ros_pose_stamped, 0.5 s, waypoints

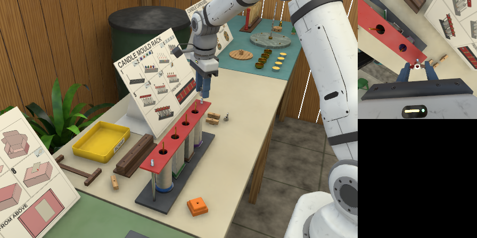R 551 -326 189, -1 0 -100, 79 -61 -1, 39. Base. Camera 150 509 686, 42 -72 -55, -86 -51 1
pose: {position: {x: 0.5508, y: -0.3255, z: 0.1887}, orientation: {x: -0.897, y: -0.443, z: 0.003, w: 0.002}}
gripper: {position: 0.0389}
base: {forward: 0.0000, left: 0.0000, turn_left: 0.000}

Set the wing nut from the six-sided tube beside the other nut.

pose: {position: {x: 0.5091, y: -0.4525, z: 0.1192}, orientation: {x: -0.983, y: -0.183, z: 0.004, w: 0.001}}
gripper: {position: 0.0011}
base: {forward: -0.0001, left: 0.0000, turn_left: 0.000}
